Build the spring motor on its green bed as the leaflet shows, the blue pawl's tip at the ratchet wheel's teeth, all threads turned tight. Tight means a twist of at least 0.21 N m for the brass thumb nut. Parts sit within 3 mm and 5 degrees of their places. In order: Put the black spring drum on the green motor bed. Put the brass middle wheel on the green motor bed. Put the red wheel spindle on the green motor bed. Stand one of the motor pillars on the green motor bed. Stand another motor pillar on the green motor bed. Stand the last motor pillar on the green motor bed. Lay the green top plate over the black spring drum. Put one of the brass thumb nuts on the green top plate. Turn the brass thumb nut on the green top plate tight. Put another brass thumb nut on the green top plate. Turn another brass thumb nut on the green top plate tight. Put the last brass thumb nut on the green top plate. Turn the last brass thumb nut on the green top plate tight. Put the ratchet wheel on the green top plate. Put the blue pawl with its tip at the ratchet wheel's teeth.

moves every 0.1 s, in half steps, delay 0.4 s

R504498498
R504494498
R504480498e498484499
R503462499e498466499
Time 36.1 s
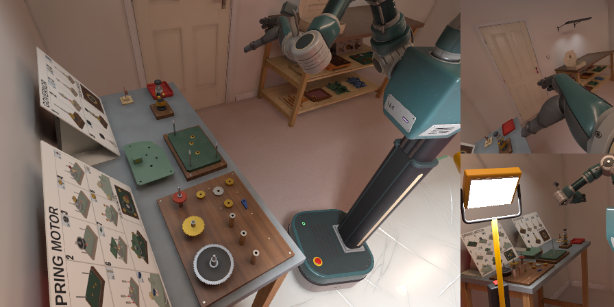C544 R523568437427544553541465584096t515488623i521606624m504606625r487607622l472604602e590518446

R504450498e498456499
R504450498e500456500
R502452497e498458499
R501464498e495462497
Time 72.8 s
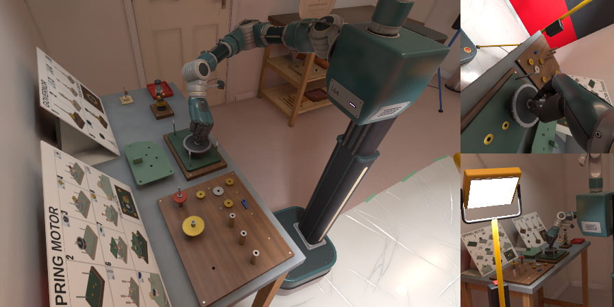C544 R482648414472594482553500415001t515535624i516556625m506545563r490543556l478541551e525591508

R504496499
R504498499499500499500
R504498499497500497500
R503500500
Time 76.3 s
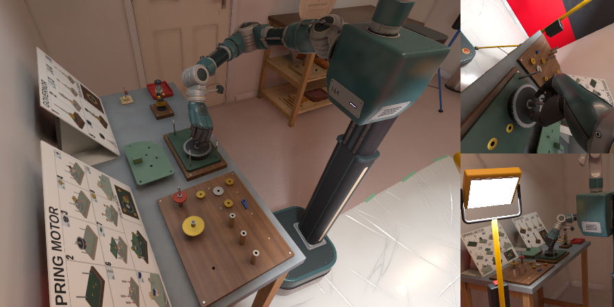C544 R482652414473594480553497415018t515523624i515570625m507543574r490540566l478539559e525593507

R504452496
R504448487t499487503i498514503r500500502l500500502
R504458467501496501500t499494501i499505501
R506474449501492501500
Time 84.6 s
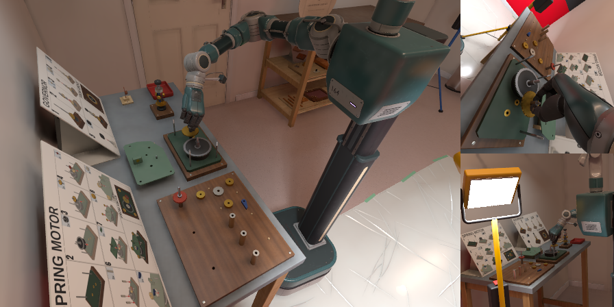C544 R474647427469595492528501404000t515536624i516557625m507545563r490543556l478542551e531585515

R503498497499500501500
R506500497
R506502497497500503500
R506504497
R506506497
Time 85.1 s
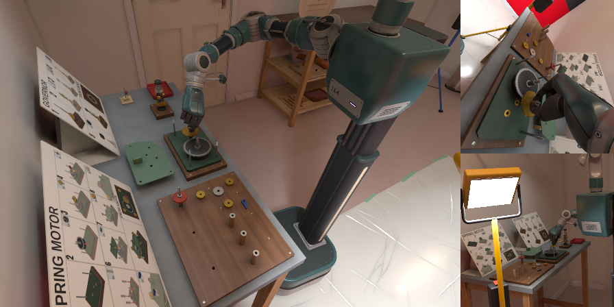C544 R475647427469595492528501404000t515536624i516557625m507545563r490543556l478542551e531585515

R503508497
R503510497
R503510497
R504510499
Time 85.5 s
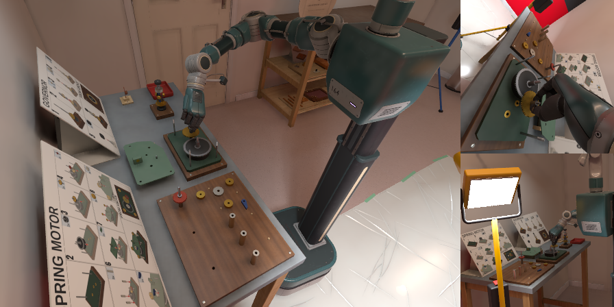C544 R475647427468594490528500404000t516536624i516557625m507545563r490543556l478542551e531585515

R503510500
R503508500
hold
hold
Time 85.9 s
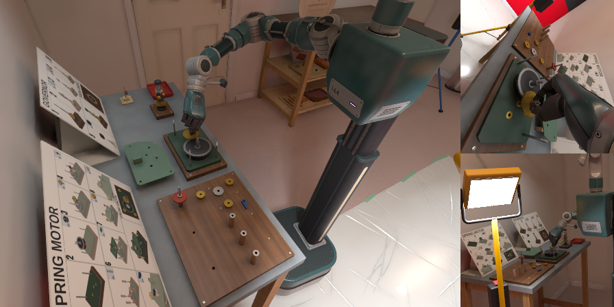C544 R475650426468594490528500404000t516536624i516557625m507545563r490543556l478542551e531586515

hold
R503500497t501508498i501492498
Rt499500500i500499500
Rt500499500i500501500
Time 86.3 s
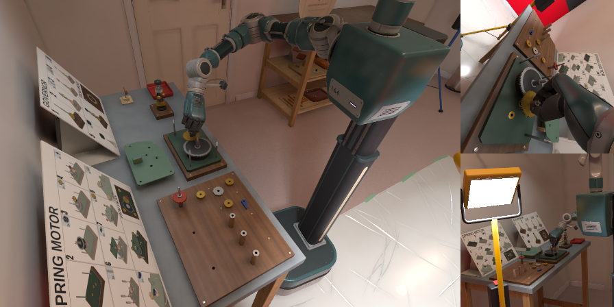C544 R475652426468594490528499404000t516536624i516557625m507545563r490543556l478542551e531587515

Rt501499500i500502500
Rt501498500i500502500
Rt500498500i499503500
Rt500491500i499509500m500498503r500499504l501498502
Rt500490499i499511499m500499504l500499502
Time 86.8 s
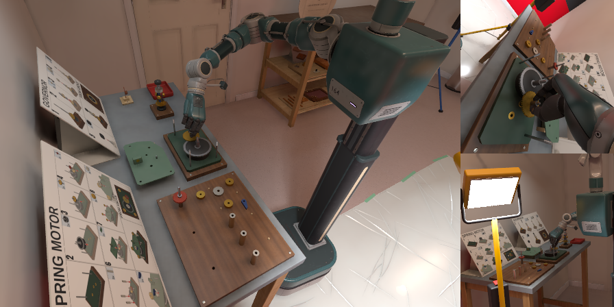C544 R475652426468594490528500404003t515534625i516558626m507545563r490543556l478542551e531587514

R503498500t500490500i500507500m500499507r500498507l500499504
Rt500495500i500502500m500500504l500499503
Rt500501500r500500503l501497504
Rm500500502r500500502l501498503
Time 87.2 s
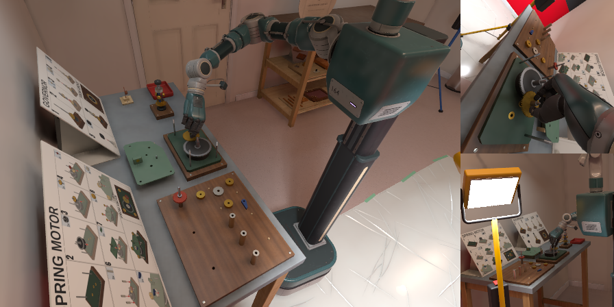C544 R475652426468594490528500404010t515529625i515564625m507544564r490542558l478541552e531587514

Rt500503500i500499500r500500502l501499503
Rm500500502
Rm500500502r500500502
Rm500500502r500499501l500500501
Rm500500502
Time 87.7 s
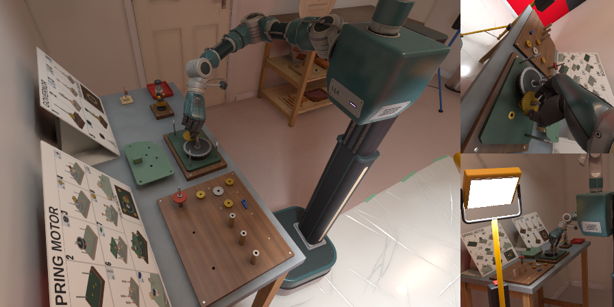C544 R475652426468594490528500404016t515525624i515569625m507544570r490541564l479538557e531587515

Rm499500502
hold
R503492497t500502500i500499500l500501501
R503482497t500507499i500494499m500500499r500500499l500501500
R501464499t500501500i500499500m500500501r499500500
R504446499t500506499i500493499m500500499r500500499
R503438489500498500500t500498500i500501500m500500501r500500501
R503442472500494500500l500500501
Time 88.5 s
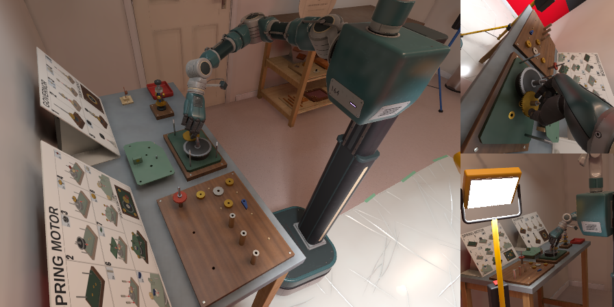C544 R475651426468594490528500404015t515526624i515568625m506543573r490540566l479539559e531587515

R502458456500490500500
R502478448500486500500
R503492438500484500500
R505498425501484499500e454522447
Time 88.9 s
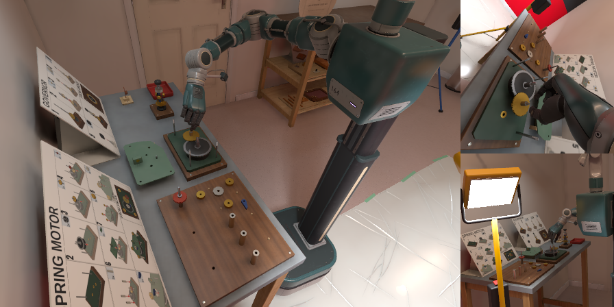C544 R475643426468594490528500404008t515530624i515564625m506543573r490540565l478539559e531584515

R503498412501482499500e449524438
R503498401500482500500e447524426
R505500397500484500500e449524421
R505500394500486500500e452520415
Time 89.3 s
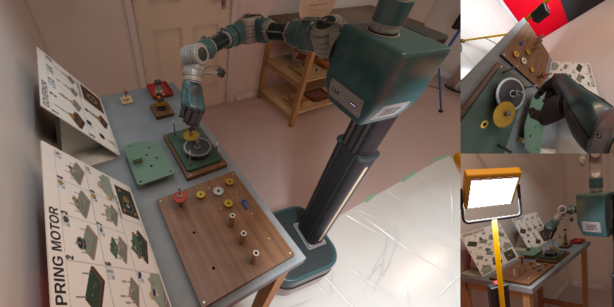C544 R475636415469594487538499407012t515528624i516566625m506543574r490540566l478539560e525587509

R505504394500486500500
R505510394500486500500
R505522400501486501500
R503530404500484500500
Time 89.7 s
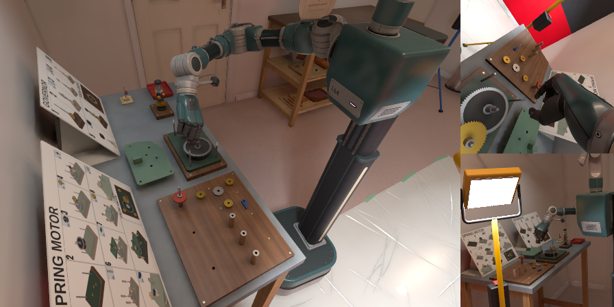C544 R475636395472594483549499413012t515528624i516566625m506543574r490540566l478539560e513592493

R500536418499486501500
R499544439499490501500
R496544465
R496534484
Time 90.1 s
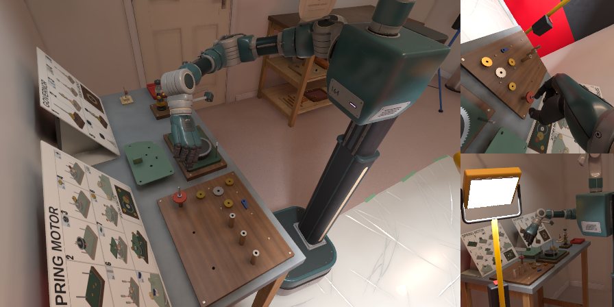C544 R476639373474595481558500418012t515528624i516566625m506543574r490540566l478539560e505597473

R497520494
R500508497
R501502496
hold
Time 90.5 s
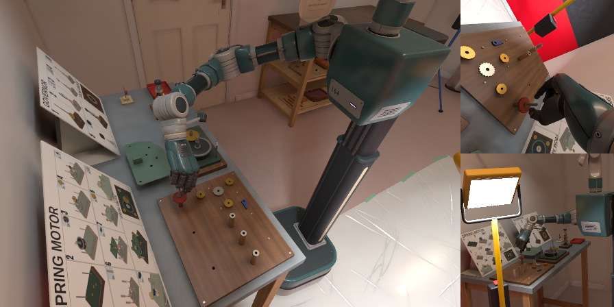C544 R475648359476595479564499423012t515528624i516566625m506543574r490540566l478539560e504601459

hold
hold
R503500500t500504500i500497500
R503502500
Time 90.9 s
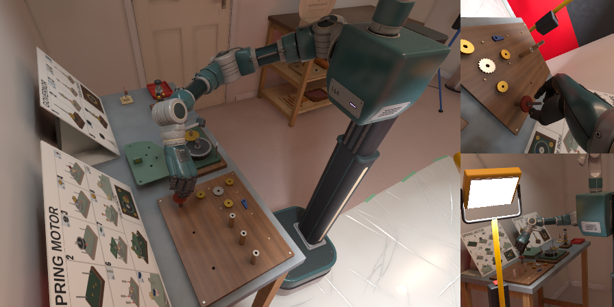C544 R474651359475595479564499423012t515528624i516566625m506543574r490540566l478539560e504603458

R503502500
Rt500503500i500497500
R503500500t500503500i500497500
Ri500497500
Rt500503500i500496500
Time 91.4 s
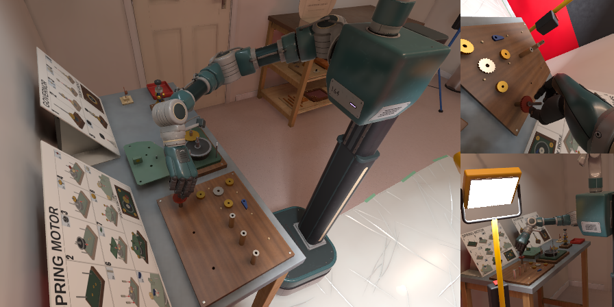C544 R474651359475595479564499423008t515530624i516564625m506543574r490540566l478539560e504603458

Rt500503500
Ri500496500
Rt499503500i500496500
Rt499503500i500496500
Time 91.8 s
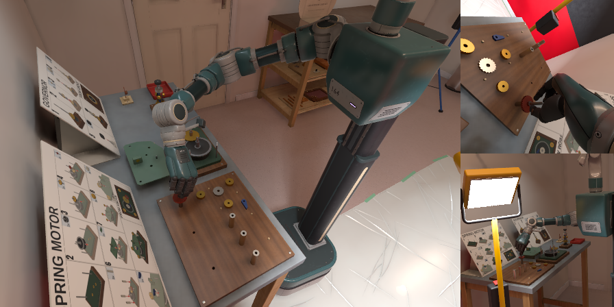C544 R474651359475595479564499423003t515534624i516561625m506543574r490540566l478539560e504603458

Rt499499500
Rt501504498i501495498r500500499l501500499
Rt502510496i502490496m500500497r500500497l501500497
Rt502516494i502487494
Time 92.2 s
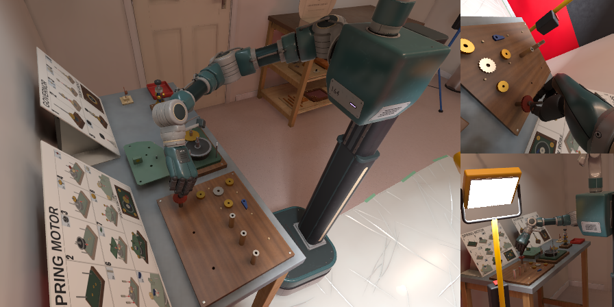C544 R474651359475595479564499423000t515536624i516557625m506543574r490540566l478539560e504603458

Rm500500497r500500497
Rm500500497r500500497l501500498
Ri502488495m500500497r500500497l501500498
Rm500500497r500500497l500500498
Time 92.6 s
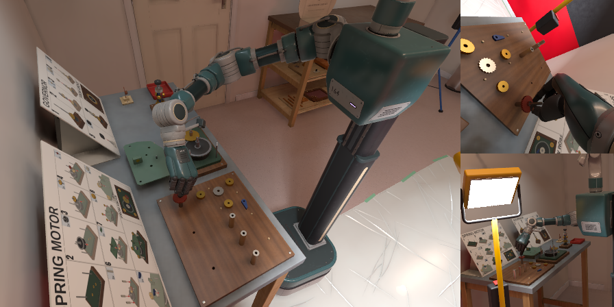C544 R474651359475595479564499423000t515537624i516555625m506543573r490540565l479539559e504603458

Rm500500497r500500497l500500498
hold
Rm500500497r500501497l500501498
hold
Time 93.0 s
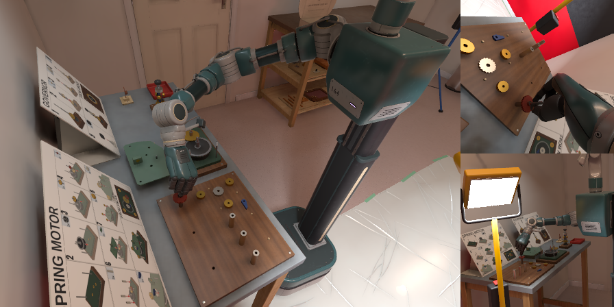C544 R474651359475595479564499423000t515538623i516554625m506544569r490540561l479540555e504603458

Rm500500497l500501498
hold
R503496500m500501498r499501499l500501498
R503486500e494486500
R503472503
R503456517501502501500r500502499
R504442535500506500500
R503426554500510500500
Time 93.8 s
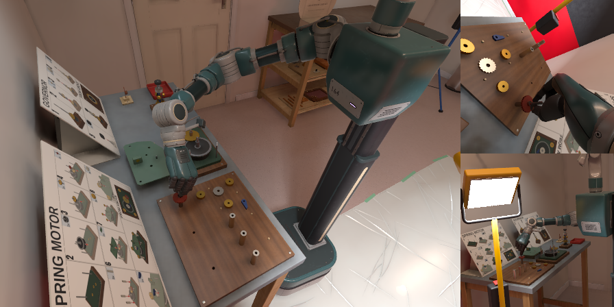C544 R474651359475595479564499423000t515538623i516554625m506544564r490541557l479541552e504603458

R504420566500512500500
R505418574501514499500
R504420575501514499500
R504432578500512500500
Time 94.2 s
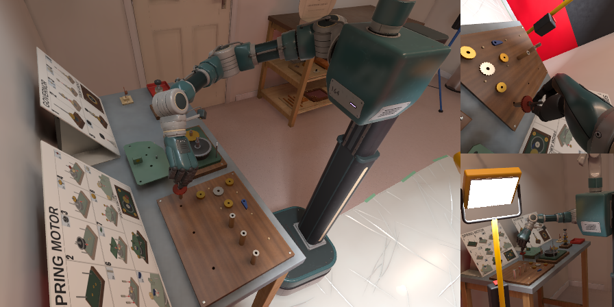C544 R474645361475595479563500422000t515538623i516554625m506545563r490542556l478542551e503598463

R502446579500512500500e524470572
R504464572501510499500e525474565
R504482564501510499500
R505494565500510500500
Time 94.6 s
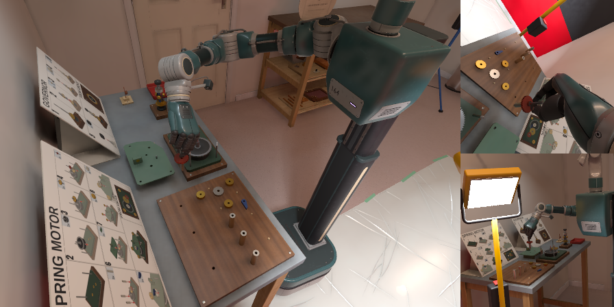C544 R475626378473595482554500416000t515538623i516554625m506545563r490543556l478542551e505591478

R504498575500512500500
R505498585500514500500
R505498585500516500500
R504500575501516499500
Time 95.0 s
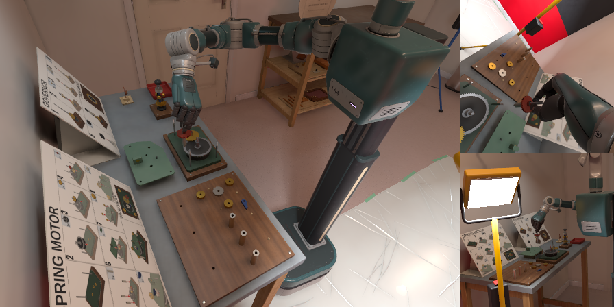C544 R475618394472595484547500412000t515538623i516554625m506545563r490543556l478542551e510586492

R504504564501516499500
R503514565500516500500
R504530575501518501500
R504554575501516501500
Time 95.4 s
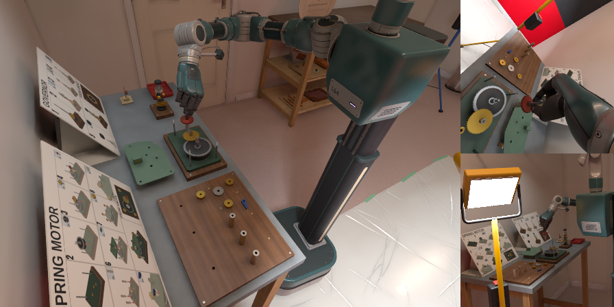C544 R475618411470594487538499408000t515538623i516554625m506545563r490543556l478542551e520583506

R504574564500512500500
R504578541500508500500
R503570520t503514495
R503550506
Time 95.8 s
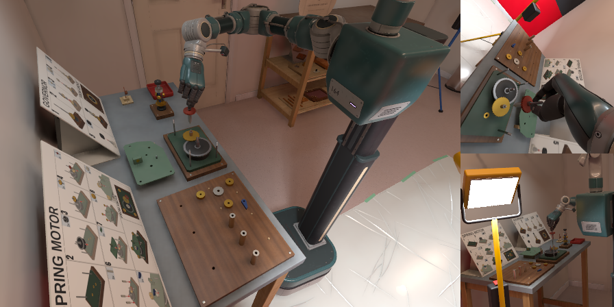C544 R475621426469595491526500404000t515538623i516554625m506545563r490543556l478542551e531579516

R503530500
R504514499
R504506499
R503502497
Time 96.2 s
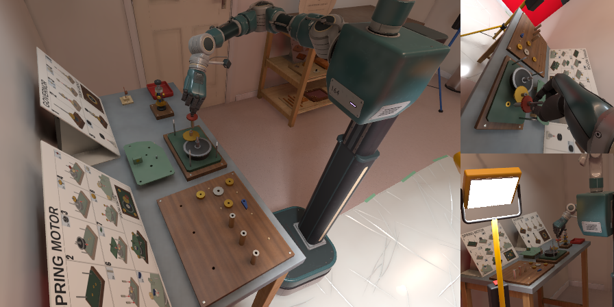C544 R475637436468595493520500402000t515538623i516554625m506545563r490543556l478542551e538578521

R503500497
hold
hold
hold
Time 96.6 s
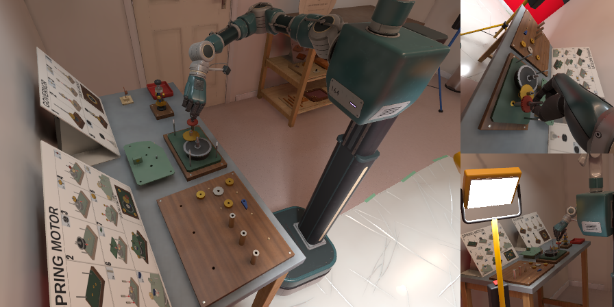C544 R475641437468595493520500402000t516538623i516554625m506545563r490543556l478542551e537579521

R501500499
R500500497497500500500
R501502496496500499500
R501502496
R501504496497502500500
R503506497
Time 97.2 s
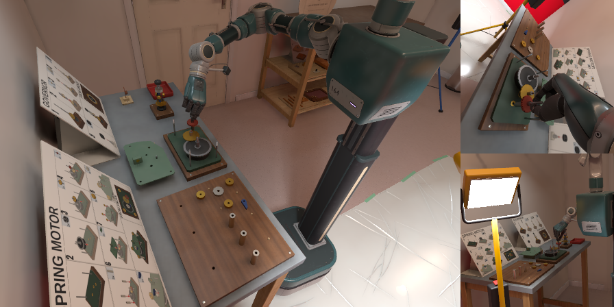C544 R475642436468595493520500402000t516538623i516554625m506545563r490543556l478542551e537579521

R504508499500500500500
R503508500
R501510499
R503510497
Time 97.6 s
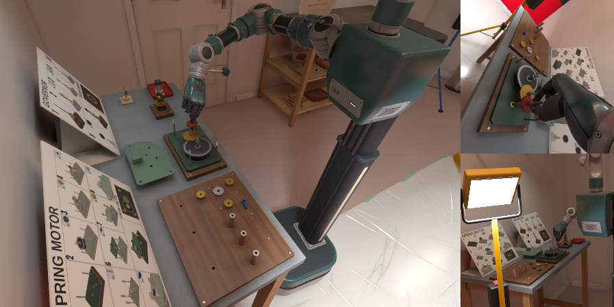C544 R475643436469595491520497402000t516538623i516554625m506545563r490543556l478542551e537580520

R504498499
Rt501513496
hold
hold
